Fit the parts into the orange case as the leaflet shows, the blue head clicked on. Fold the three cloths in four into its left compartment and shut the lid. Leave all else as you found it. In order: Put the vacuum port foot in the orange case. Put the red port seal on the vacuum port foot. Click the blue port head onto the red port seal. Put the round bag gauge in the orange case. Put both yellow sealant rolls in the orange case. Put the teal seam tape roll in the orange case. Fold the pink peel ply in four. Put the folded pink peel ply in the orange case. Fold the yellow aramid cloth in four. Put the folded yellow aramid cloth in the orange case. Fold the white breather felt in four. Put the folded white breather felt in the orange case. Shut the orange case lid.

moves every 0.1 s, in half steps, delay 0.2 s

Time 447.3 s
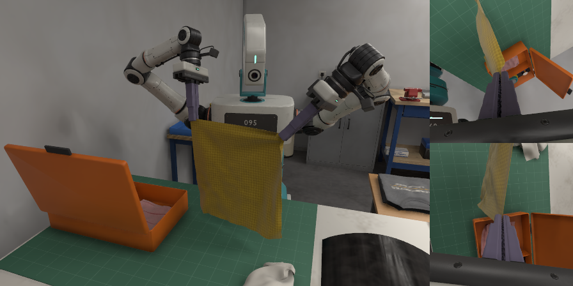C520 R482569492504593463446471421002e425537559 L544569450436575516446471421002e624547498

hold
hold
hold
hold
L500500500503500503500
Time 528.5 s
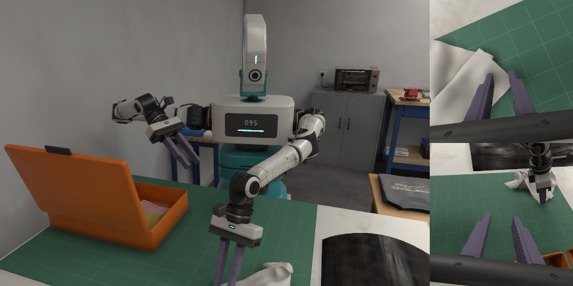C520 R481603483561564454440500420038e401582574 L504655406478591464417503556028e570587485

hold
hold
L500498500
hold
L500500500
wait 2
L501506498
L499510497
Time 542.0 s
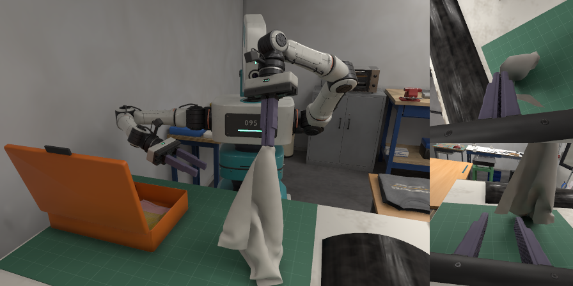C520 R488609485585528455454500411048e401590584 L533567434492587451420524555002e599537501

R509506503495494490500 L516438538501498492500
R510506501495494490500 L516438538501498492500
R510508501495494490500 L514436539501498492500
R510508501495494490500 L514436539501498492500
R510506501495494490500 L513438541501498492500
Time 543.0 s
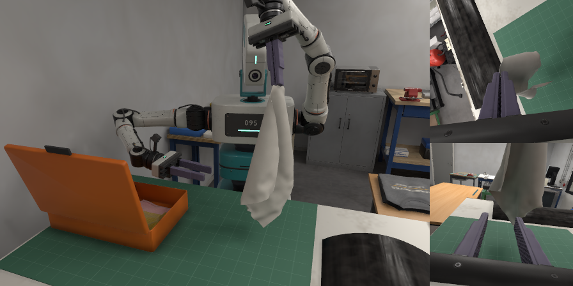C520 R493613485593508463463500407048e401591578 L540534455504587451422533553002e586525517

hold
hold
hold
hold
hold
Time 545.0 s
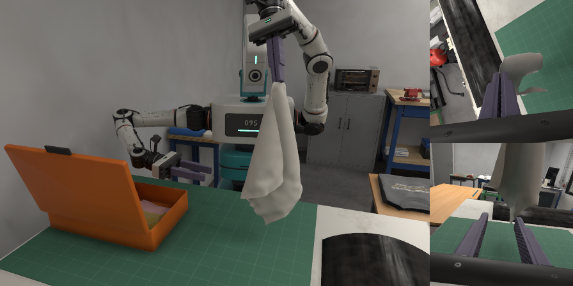C520 R493613485592507463463500407048e401591577 L541533455505587451423534553002e585524518

hold
hold
hold
hold
hold
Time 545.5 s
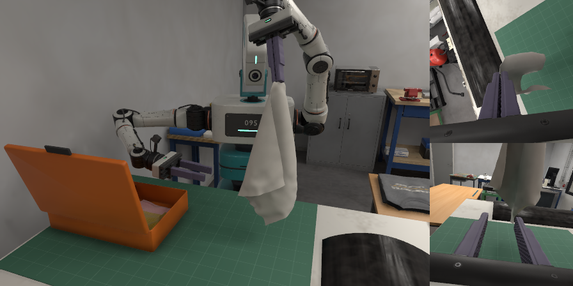C520 R493613485592507463463500407048e401591577 L541533455505587451423534553002e585524518

hold
hold
hold
hold
hold
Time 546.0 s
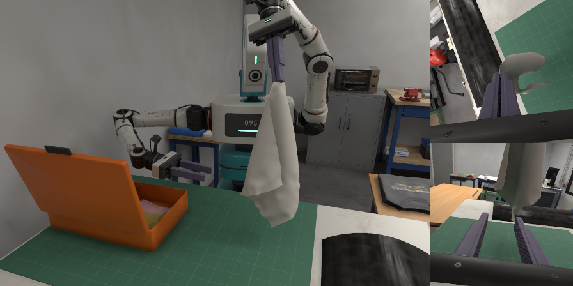C520 R493613485592507463463500407048e401591577 L541533455505587451423534553002e585524518

hold
hold
hold
hold
hold
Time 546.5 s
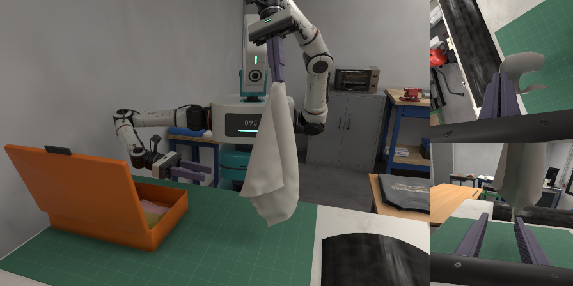C520 R493613485592507463463500407048e401591577 L541533455505587451423534553002e585524518

hold
hold
hold
hold
hold
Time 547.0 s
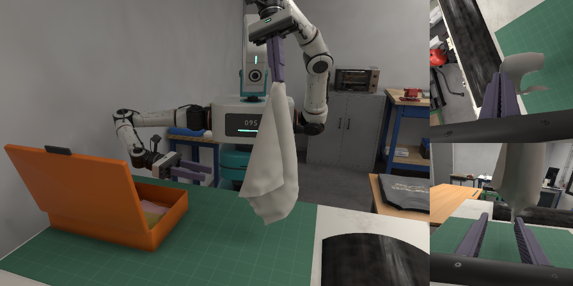C520 R493613485592507463463500407048e401591577 L541533455505587451423534553002e585524518

hold
hold
hold
hold
hold
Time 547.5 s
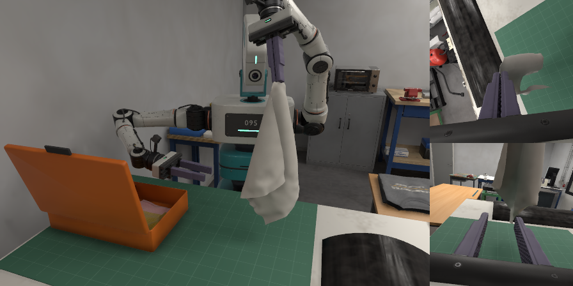C520 R493613485592507463463500407048e401591577 L541533455505587451423534553002e585524518

hold
hold
hold
hold
hold
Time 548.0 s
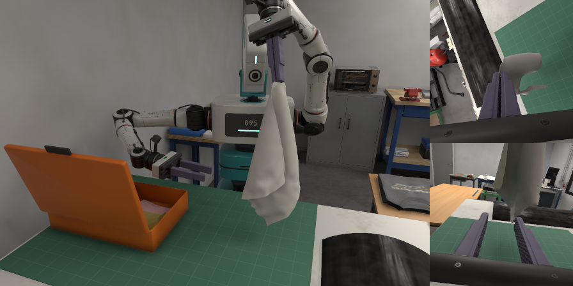C520 R493613485592507463463500407048e401591577 L541533455505587451423534553002e585524518

hold
hold
hold
hold
hold
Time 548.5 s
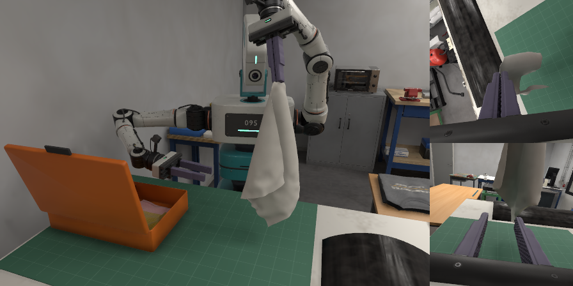C520 R493613485592507463463500407048e401591577 L541533455505587451423534553002e585524518

hold
hold
hold
hold
hold
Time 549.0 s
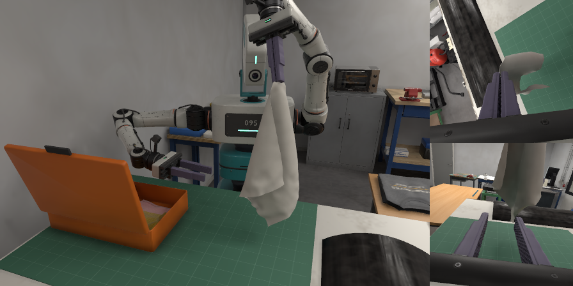C520 R493613485592507463463500407048e401591577 L541533455505587451423534553002e585524518

hold
hold
hold
hold
hold
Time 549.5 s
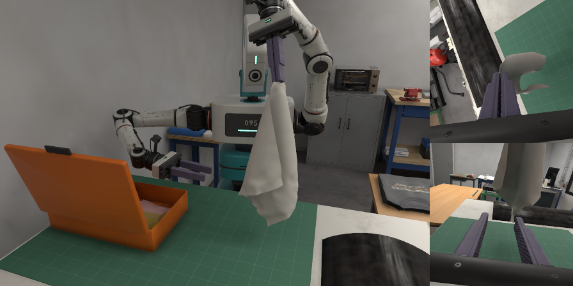C520 R493613485592507463463500407048e401591577 L541533455505587451423534553002e585524518

hold
hold
hold
hold
hold
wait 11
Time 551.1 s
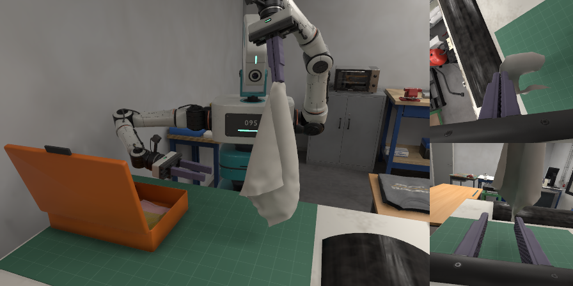C520 R493613485592507463463500407048e401591577 L541533455505587451423534553002e585524518

hold
hold
hold
hold
hold
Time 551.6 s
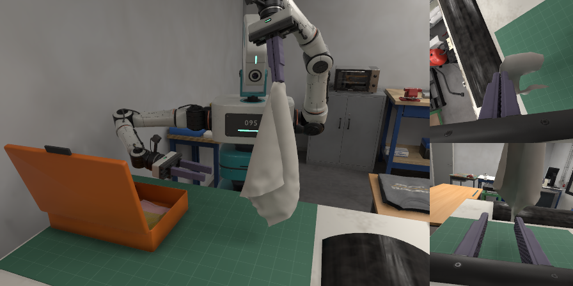C520 R493613485592507463463500407048e401591577 L541533455505587451423534553002e585524518

hold
hold
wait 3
R512494502
R525486502
R537480503
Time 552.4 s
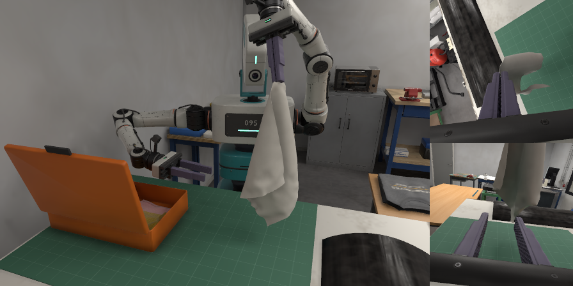C520 R494613485592507463462500407048e401591577 L541533455505587451423534553002e585524518

R544476501500502500500
R549476498
R549478498499502502497
R549482498e501490468
R550484496500504500500e504490465
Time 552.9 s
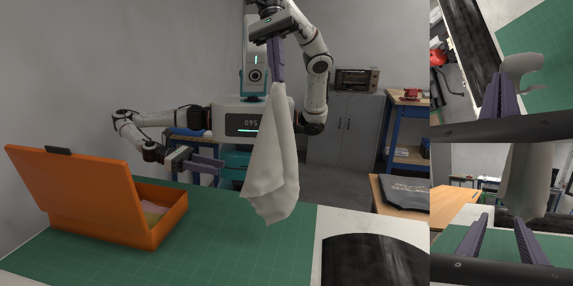C520 R505607485592508462462500408048e401591573 L541533455505587451423534553002e585524518

R553486495502508501500e504490463 Le497500503
R553488495501510503500
R551488493501512503500
R550490490502512501500
R548494485500514500500
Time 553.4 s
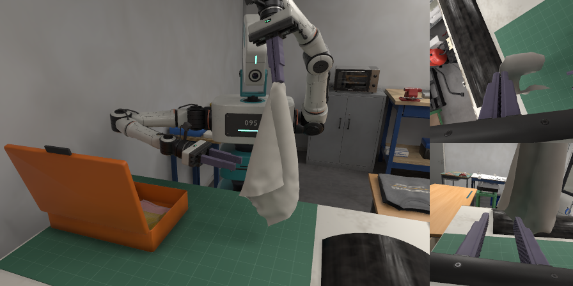C520 R519603484589510456456500410045e402588563 L541533455505587451423534553002e585524519

R546498478500514500496
R544500471500516500500
R541502468500516500500
R529504472500512500500
R518504479500510500500
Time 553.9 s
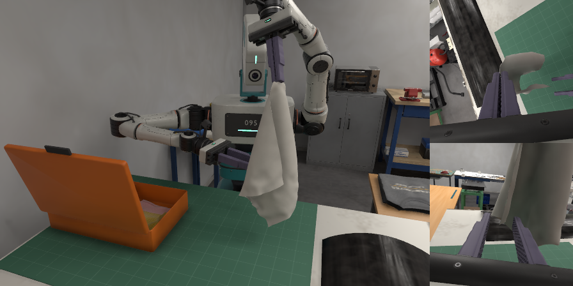C520 R533602478583510444444500417041e407588547 L541533455505587451423535553002e585524519

R508502490
hold
R500500500
hold
hold
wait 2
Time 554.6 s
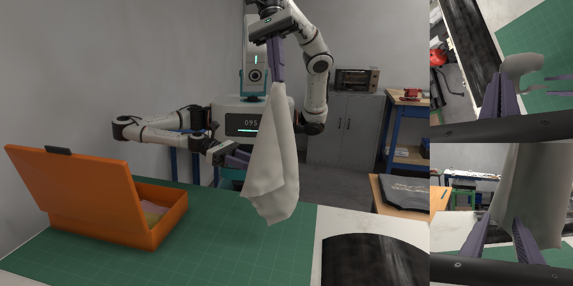C520 R536602474579510440439500420041e411589538 L541533455505587451423534553002e585524519

hold
hold
hold
hold
R501500503500500500485
R503500503500500500471
R503500503
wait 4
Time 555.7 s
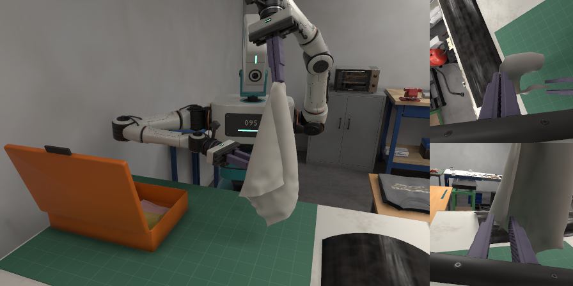C520 R537602475579510440439500420016e412589538 L541533455505587451423534553002e585524519

R500500500500500500488
hold
hold
hold
hold
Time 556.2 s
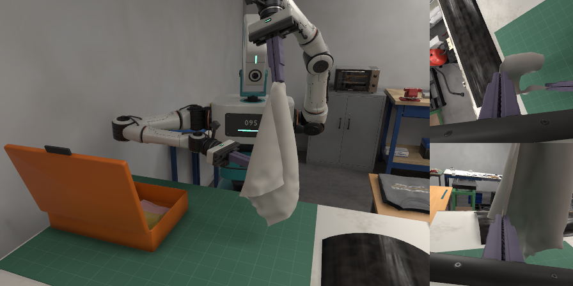C520 R537602475579510440439500420002e412589538 L541533455505587451423534553002e585524519

hold
hold
hold
hold
hold
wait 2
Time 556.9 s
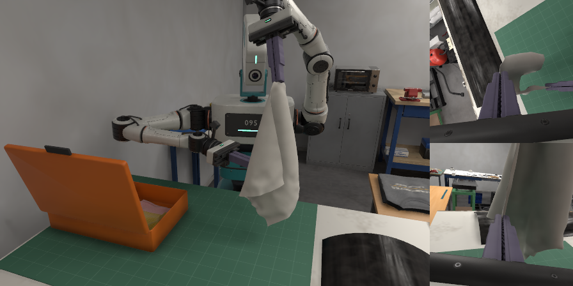C520 R537602475579510440439500420002e412589538 L541533455505587451423534553002e585524519

R493498502499496502500 L501500498499492504500
R484494503501494504500 L501500496498484506500
R475490504504490506500 L502500494495478507500
R469486504504486506500 L504502495495474509500
R468484506504486508500 L506502496494470511500
R470486506504486508500 L505500493494470511500
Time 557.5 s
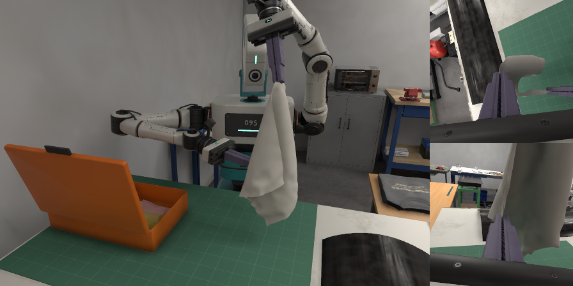C520 R532601476582514445444500417002e409584542 L541533454508586450415532542002e584524519

R471486505504486508500 L505502493494470511500
R471486503504488508500 L505504493494470511500
R473486503506488508500 L507504492494472511500
R473486503506486508500 L507502492494472511500
R474486501505492510500 L505504493498474516500
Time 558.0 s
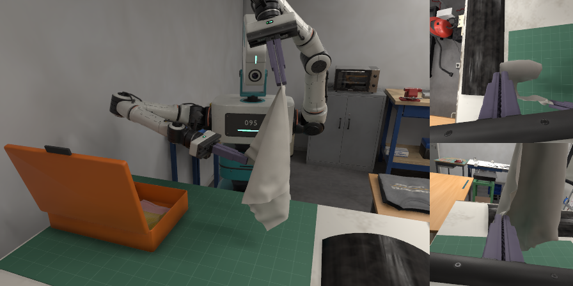C520 R524597477587521456456499410002e408569553 L543534453513585448404524514002e583524519

R474488501506498513500 L502506494503476520500
R477490500505500515500 L506506494505478523500
R478490501505500515500 L505508493505478523500
R478490501505500515500 L505508493505478521500
R477490500507500515500e517464517 L505508493505478521500
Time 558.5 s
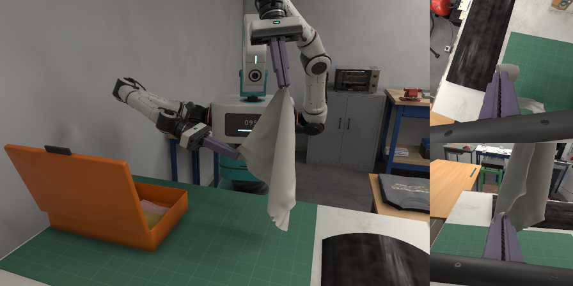C520 R517593478587533462460500408002e411556559 L544535451510587452401506490002e583525517

R477488498507500515500e516470514 L505508493505478523500
R479488499505500515500e517472512 L505508493505478523500
R479488499505500515500e515474512 L505510491505478523500
R477486500505500515500e514478509 L503510491505478523500
R474486501505500515500e513480511 L505510491505478521500
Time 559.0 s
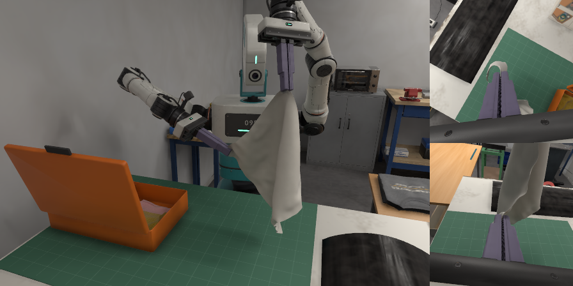C520 R511590478581547464460500408002e416546564 L545537449501591458406486469002e586526515

R476484502507500517500e512482508 L503510492507478522500
R476482502505504521500e516478510 L503514492512480521500
R472482501504506525500e521472514 L503516491516484521500
R470478502504508525500e523472514 L503518491518486521500
R467476503504508525500e523474514 L501522492518484521500
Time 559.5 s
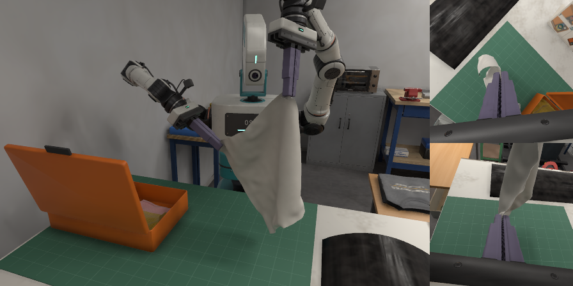C520 R503586478571561465458498409002e419540567 L546541446490593464419472449002e592528511

R469474504503508527500e522476510 L501524490518484521500
R471474503503508527500e524478504 L501526490518484521500
R472474501503508527500e526476499 L501528490518484521500
R475476500505508527500e526478492 L500532489518486521500
R480478497507508528500e531476483 L500534489519490519500
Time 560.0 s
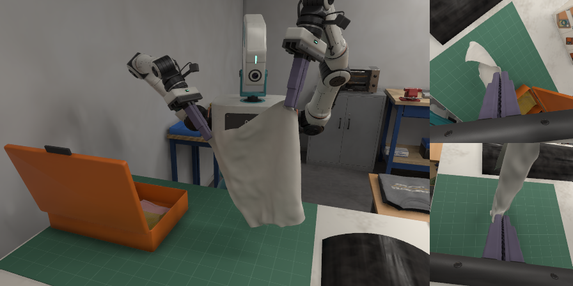C520 R495579479551578463453490413002e425534570 L547547444475594478434467433002e595532506

R482480496507508528500e536476477 L500540489520492516500
R480480495509508529500e539476473 L499546491521494514500
R480480495511508529500e540476470 L498554493521496512500
R483482494511508529500e542480464 L499560491521498512500
R485482495509508529500e542484466 L497562490519498511500
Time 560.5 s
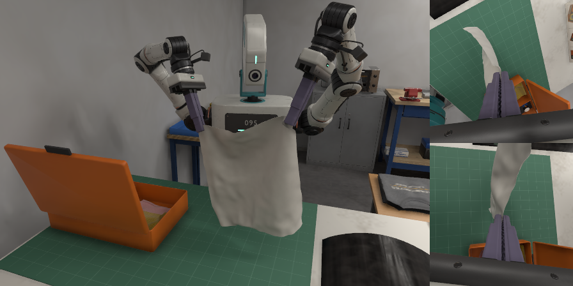C520 R489572478526591467450483415002e434527566 L546558441461592493445471421002e602540499

R489486496507506522500e535488472 L498550493516498510500
R492490497505504515500e524492479 L498534495511498506500
R496496501503502510500e512498489 L498516499506500502500
R497498501 L498506499502500501500
L500500500
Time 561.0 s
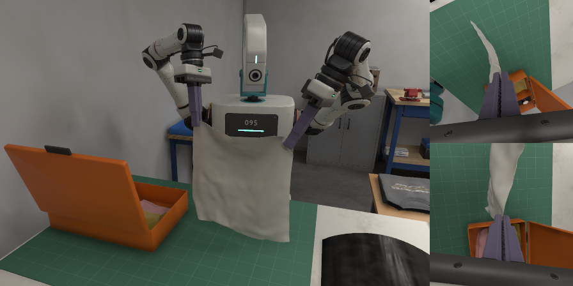C520 R486569477504596473449479417002e444523557 L546572439454589506449479417002e608548493

hold
hold
hold
hold
hold
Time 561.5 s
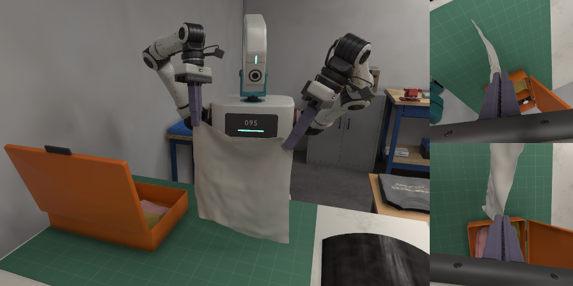C520 R486568477504596473449479417002e445523557 L546572439454589506449479416002e608549493

hold
hold
hold
hold
hold
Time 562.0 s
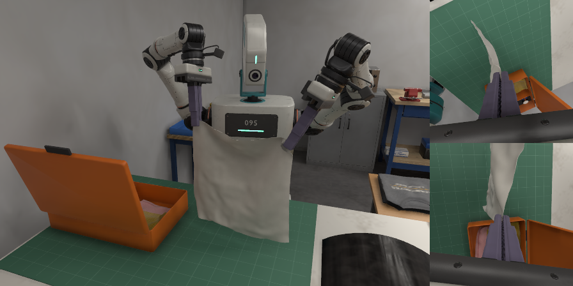C520 R485569477504596473449479417002e444523557 L546572439454589506449479417002e608549493

hold
hold
hold
hold
hold
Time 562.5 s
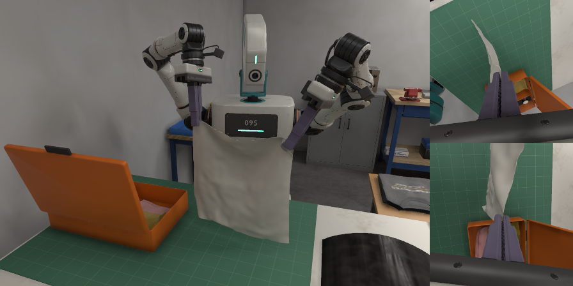C520 R485568477504596473449479417002e444523557 L546572439454589506449479417002e608549493

hold
hold
R501514503501500498500e487508495 L502514505
R504528508e474518491 L507528509503500499500
R507538515503500497500e468522489 L514536514505500498500
R513540524506498496500e470522489 L517540523505500498500
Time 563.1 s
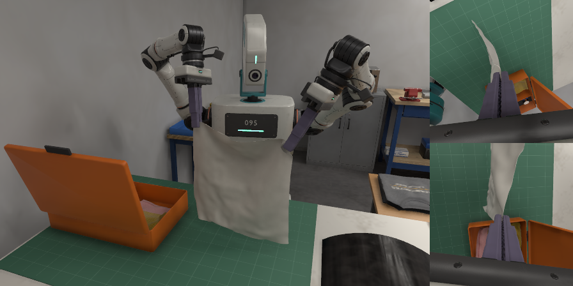C520 R486571478504596474449480417002e443524556 L546574440454589506449479417002e610549493

R517532531506498496500e473520493 L523534531505500498500
R520522539505500498500e476518496 L527524537505500498500
R525518545e477518492 L529516544503500497500
R528516548505500498500e480516495 L530514547503500497500
R528516548506500496500e484514497 L530516547505500498500
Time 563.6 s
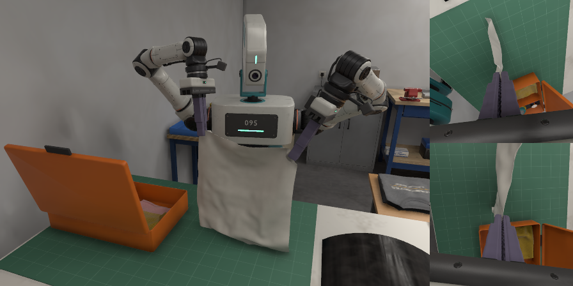C520 R490579486507597478449484416002e435530554 L552583447456589510449484416002e622553494

R526518545506500496500e487514495 L528520546507502498500
R525522543505500498500e491508497 L527520543508502496500
R525522543505500498500e495502502 L527522543506500496500
R525524543506500496500e498500506 L525524543506500496500
R526526541508500496500 L526528541508500496500
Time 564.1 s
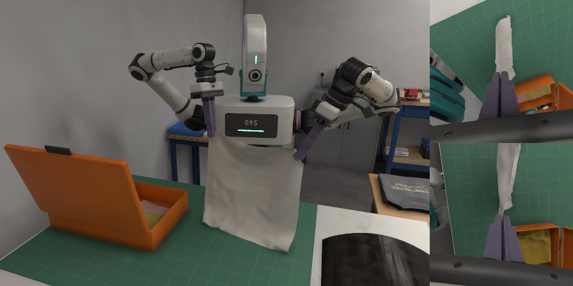C520 R498585498509598481448489415002e431533554 L560588460459590514448489415002e636556499

R523530536508500496500 L523532536508500496500
R522536535508500496500 L522534535508502496500
R520538534506500496500 L522536535508502496500
R522536535506500494500 L522536535506500496500e528512518
R522536535508500494500 L522536535506500496500e525510519
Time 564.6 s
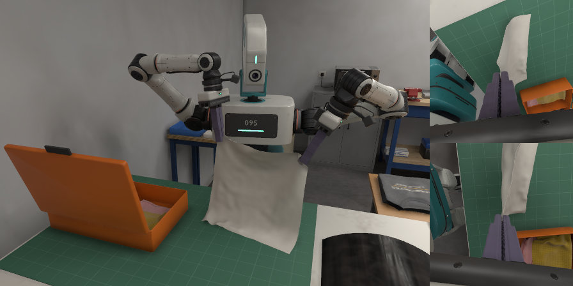C520 R504593509512598487448496415002e430533554 L567596471462590519448496415002e645560504

R522538535508498494500 L523536538508500494500
R522538535508498496500 L523538536510500495500
R522536535508500494500e503498497 L522538535508500494500
R522536535508500494500 L522536535508500496500
R518534532508500494500 L520534534508500496500
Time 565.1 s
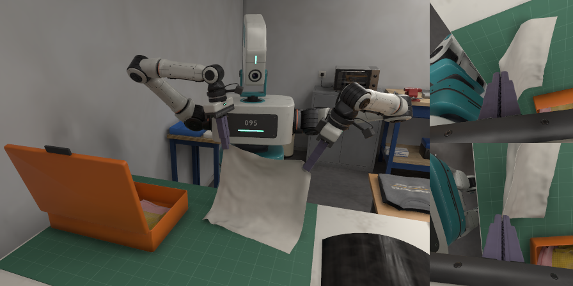C520 R510603519517598494448504415002e430535553 L573607481466591525448504415002e652565509

R515528524506500496500 L516528527508500496500
R511520517503500497500 L511520517
R505510510503500499500 L506510508
L501502503501502498500
L500500500
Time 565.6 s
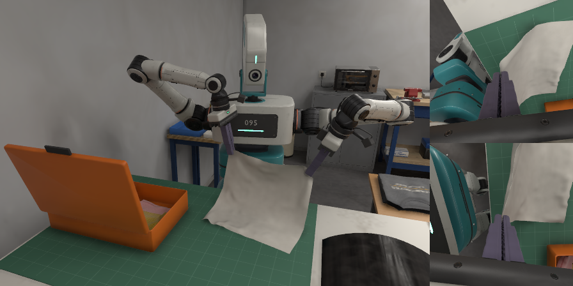C520 R514611526520598499448510415002e430535551 L577614488468590530448510415002e657569512

hold
hold
hold
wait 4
R496504488 L494502487
R487506476499502502500 L487506476497500501500
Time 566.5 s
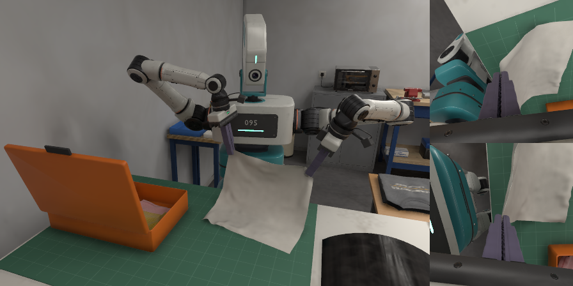C520 R514611526520598500448510415002e430535551 L577614488469590530448510415002e657569512

R478512465497504501500 L481512464497502501500
R477516458496504501500 L477514458497502501500
R477520458497502501500 L475518457
R476522460499502502500e495510490 L476522460499502502500
R478526460502502501500 L479524463502502501500
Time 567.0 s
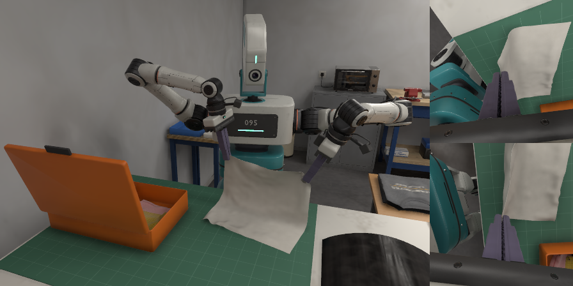C520 R510614518520598498446509416002e428537550 L572617480469590529446509416002e652568507

R481530464503500499500 L480528466503500499500
R480534466503500497500 L480532466503498497500
R480536467503500497500 L482534466503498497500
R482538468503500497500 L482534468503500497500
R482536468503502497500 L481536470503500497500
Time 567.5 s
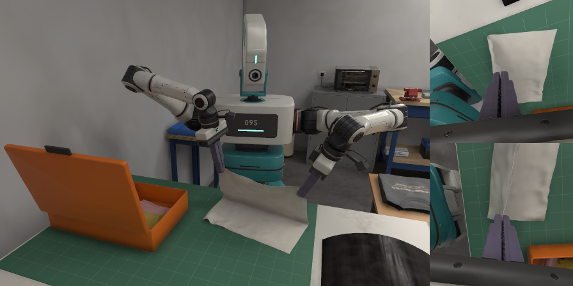C520 R504622507521598500446512417002e426543545 L567625470470590532446512417002e644569499

R481538470505502498500 L483536471505500498500
R483538471506500496500 L483536471506500496500
R483538471508500496500e498522482 L484536473506500496500
R484540473508500496500 L484536473506498496500e457510477
R485540476508500496500 L486538474508498496500
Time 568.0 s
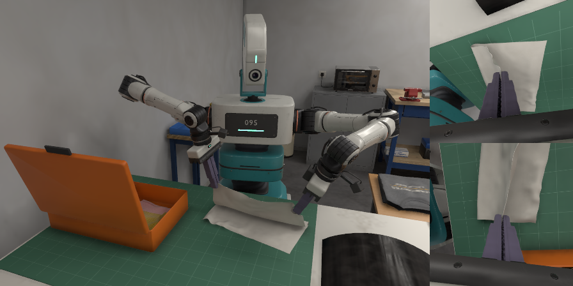C520 R499633499524597505446518418002e424550539 L562635461473589537446518418002e633573491

R483540475506500496500 L483538475508500496500
R483542475506500494500 L485538478508500494500
R485542476508500494500 L485536476506500494500
R487542476508500494500 L487538476508500494500
R488542479508500494500 L488538479508500494500
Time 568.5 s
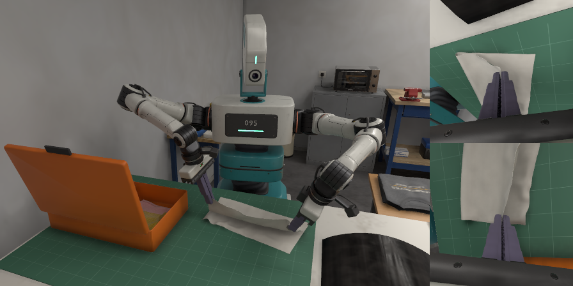C520 R494644492528595513447527419002e423558534 L557645454477587544448527419002e620578485

R491534484508500494500 L491530484506500494500
R493522489 L494520492504500495500
R498510495 L497510497
R500504500500500500500
hold
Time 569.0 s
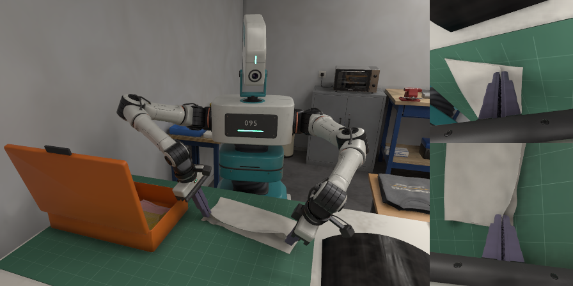C520 R491653487532593519449534421002e423566529 L555653450481585550449535421002e606585481

hold
hold
R500500500500500500516 L500500500500500500516
hold
L500500500
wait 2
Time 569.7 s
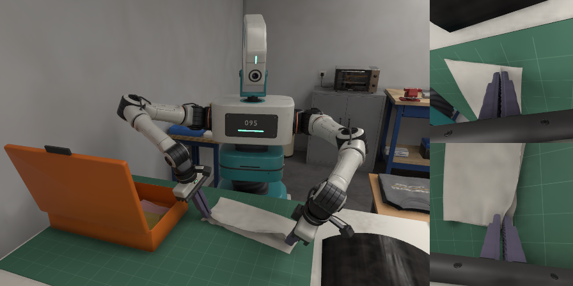C520 R491653487532593519449534421016e423566528 L555653450481585549449534421002e606585481

hold
hold
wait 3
R498486495500500500503 L494488494499500502503
R494474492499500502506 L490474486499500504505
R494468492497500503500e504476508 L492468487497502503500
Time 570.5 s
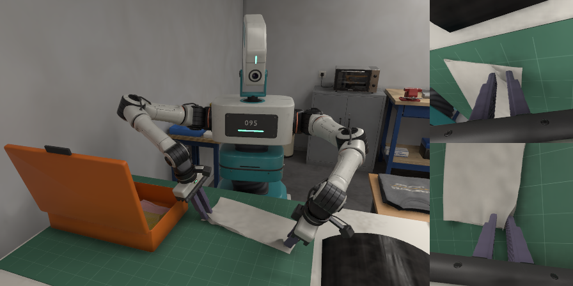C520 R492653488532593519449534421018e423566528 L555653450481585549449534421018e606585481

R498466495494500504508 L494466492495502502508
R499464497492500504500 L496464494492500504500
R499464497494500504500 L498464495492498504500
R499476497497500503500 L499476497
hold
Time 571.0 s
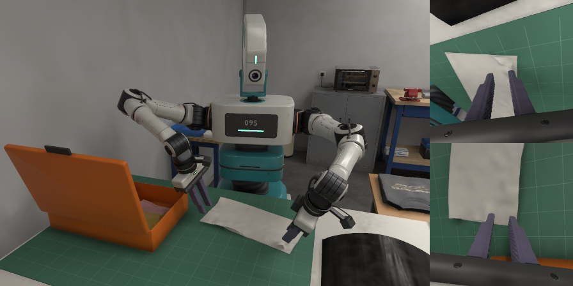C520 R490645486530594515448529420026e424561531 L553644447478586546447529420026e605581481

hold
hold
R500496494499494497503 L497494508497508501500
R500490487497486497506 L497488516493516502504
R500484481492480497500 L493482521489522500500
